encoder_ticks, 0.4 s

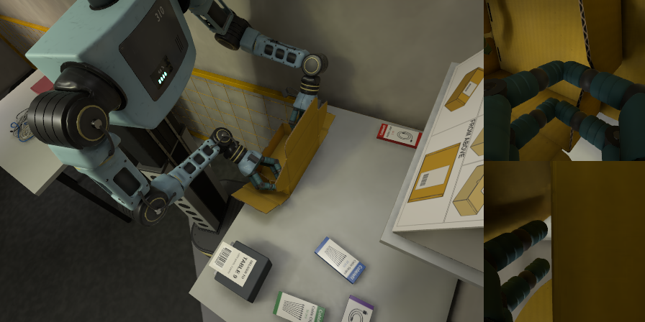R joints -1 13 -76 88 -54 -81 14, 323 -41 54, 80 -21 -56, 26 97 1, 25, tips 18 -21 131, 19 21 131, -19 21 131, -19 -21 131. L joints 2 27 -20 90 62 -83 -92, 362 154 71, -15 -55 -82, 22 79 -57, 0, tips 19 4 126, 19 -5 127, -19 -10 129, -19 -1 125. Torso joints 870. Base. Camera 515 -429 854, -34 46 -82, 93 29 -22
2037,2198,1189,3046,1429,1122,2202,25,18,-21,131,19,21,131,-19,21,131,-19,-21,131,2072,2361,1824,3077,2753,1103,998,0,19,4,126,19,-5,127,-19,-10,129,-19,-1,125,870,0,0,2048

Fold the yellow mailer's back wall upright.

2003,2434,1310,3458,1805,1182,2035,30,18,-24,131,19,23,131,-19,23,131,-19,-23,131,2072,2358,1822,3069,2753,1107,993,0,19,-9,119,19,21,110,-19,22,108,-19,-23,109,871,0,0,2048
